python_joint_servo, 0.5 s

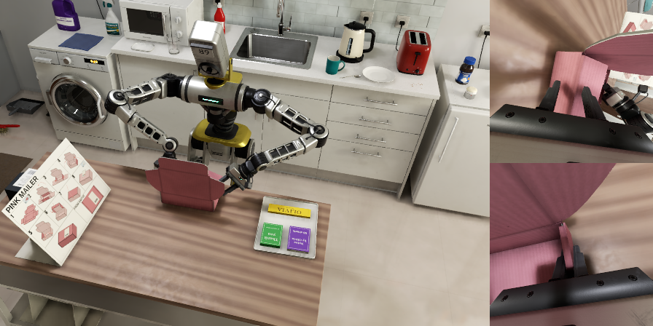R joints 102 28 -124 117 -130 62 101, 463 -95 30, 53 3 -85, 6 -100 1, 9. L joints 60 70 -75 121 -85 36 50, 419 146 77, 32 -70 -64, 4 -67 74, 42. Torso joints 430. Base. Camera 1682 558 1373, -73 -18 -65, -26 96 3
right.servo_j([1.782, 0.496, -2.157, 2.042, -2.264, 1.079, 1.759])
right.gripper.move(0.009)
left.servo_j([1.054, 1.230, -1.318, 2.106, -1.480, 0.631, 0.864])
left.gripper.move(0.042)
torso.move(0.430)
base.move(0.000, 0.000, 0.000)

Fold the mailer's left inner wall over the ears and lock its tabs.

right.servo_j([1.762, 0.491, -2.165, 2.039, -2.305, 1.079, 1.785])
right.gripper.move(0.007)
left.servo_j([1.239, 1.021, -1.391, 2.146, -1.847, 0.992, 1.274])
torso.move(0.431)
